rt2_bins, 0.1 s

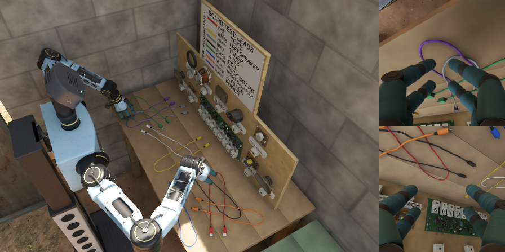R 474 -272 196, 40 23 -89, -50 86 0, 66, tips 18 -41 131, 19 41 131, -19 41 131, -19 -41 131. L 346 334 54, 32 -17 -93, 46 89 0, 17, tips 19 16 131, 19 -16 131, -19 -17 131, -19 17 131. Base. Camera 85 -881 1318, 31 59 -75, 88 -47 0

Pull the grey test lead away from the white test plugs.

0 128 128 128 128 128 128 104 128 128 128 128 128 128 128 128 128 128 128 128 128 130 129 128 128 142 216 128 128 128 128 128 128 128 128 128 128 128 128 128 128 128
